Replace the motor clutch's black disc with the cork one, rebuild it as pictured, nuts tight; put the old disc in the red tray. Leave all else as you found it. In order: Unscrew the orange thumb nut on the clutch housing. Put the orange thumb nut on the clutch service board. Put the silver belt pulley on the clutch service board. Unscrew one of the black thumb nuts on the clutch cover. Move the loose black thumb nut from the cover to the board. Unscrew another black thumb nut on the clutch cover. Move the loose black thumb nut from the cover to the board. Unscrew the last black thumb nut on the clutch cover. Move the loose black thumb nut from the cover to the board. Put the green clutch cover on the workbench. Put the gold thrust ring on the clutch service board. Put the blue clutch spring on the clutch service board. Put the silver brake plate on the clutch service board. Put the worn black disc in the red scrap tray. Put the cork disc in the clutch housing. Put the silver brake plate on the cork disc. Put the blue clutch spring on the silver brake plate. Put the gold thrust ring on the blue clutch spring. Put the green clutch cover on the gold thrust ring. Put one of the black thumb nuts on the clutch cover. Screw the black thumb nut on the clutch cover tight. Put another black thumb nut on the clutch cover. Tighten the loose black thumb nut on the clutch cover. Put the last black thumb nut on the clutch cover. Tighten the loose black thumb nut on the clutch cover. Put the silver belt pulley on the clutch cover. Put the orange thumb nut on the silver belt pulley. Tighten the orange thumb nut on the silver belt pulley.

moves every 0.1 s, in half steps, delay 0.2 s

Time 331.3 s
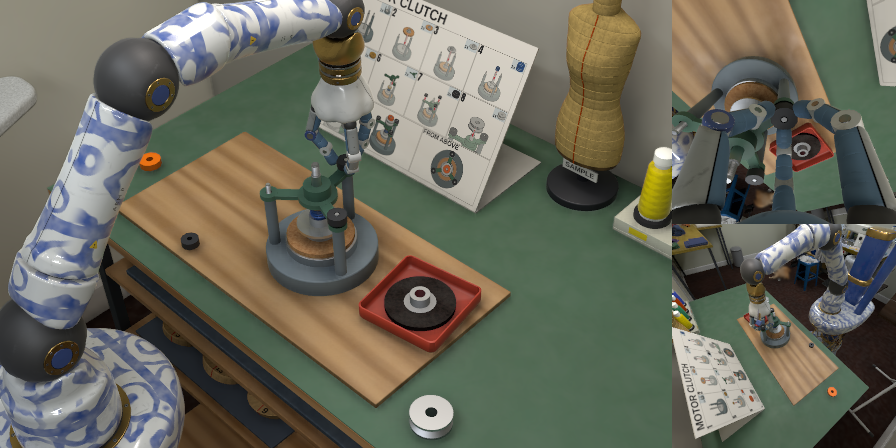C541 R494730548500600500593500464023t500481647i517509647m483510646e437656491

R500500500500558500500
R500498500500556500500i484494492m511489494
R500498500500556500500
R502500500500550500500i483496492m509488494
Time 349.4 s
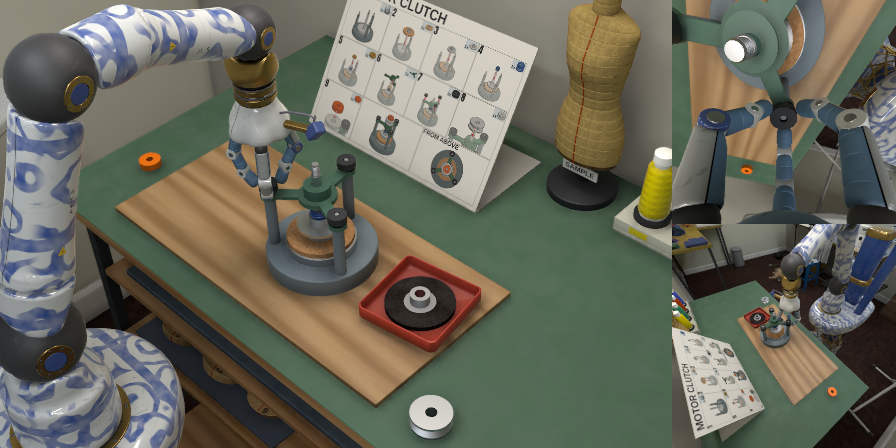C541 R465730535500600500420500440027t500478647i518511646m482511647e419642472

Rt500505498i497498498m505497497
Rt500509496i492495496m510494495
Rt500511496i490494495m513492494
Rt500509497i492495496m511494495
R500500500500524500500t500508497m510494495
R500500500500570500500
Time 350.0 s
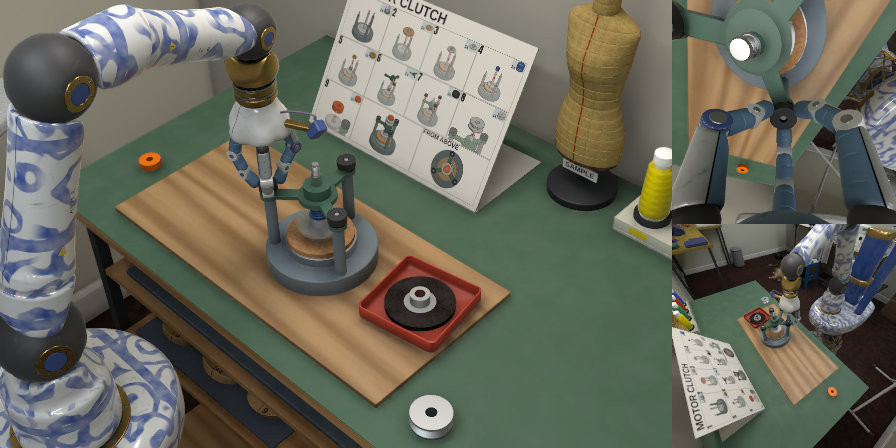C541 R465730535500600500420500440024t500480647i517510646m483510647e419642473

R500500500500600500500m509493495
R500500498500606500500t500509496i490495495m510492494
R500500498500608500500t500510496i489495495m512491494
R500500500500610500500t500511495i488494494m513491493
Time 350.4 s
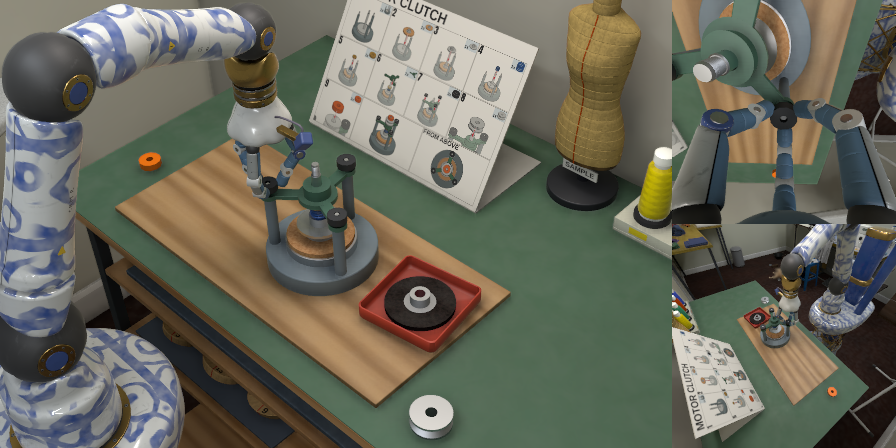C541 R465730535500600500400500492024t500480647i517510646m483510647e419642473

R500498500500608502500m514491493
R500498498500608502500
R500500500500608500500
R498500500500610500500
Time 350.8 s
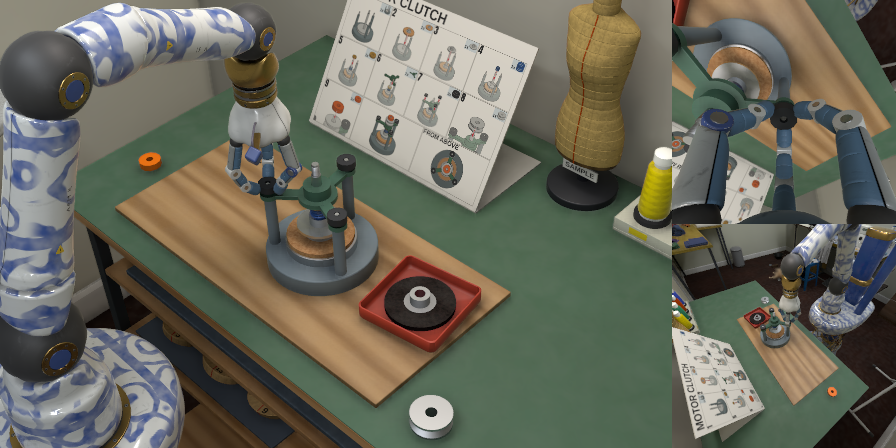C541 R465730535500600500427500568024t500480647i517510646m483510647e418642474

R500498498500608500500
R500498500500608500500
R500500500500608500500
R500500498500608500500
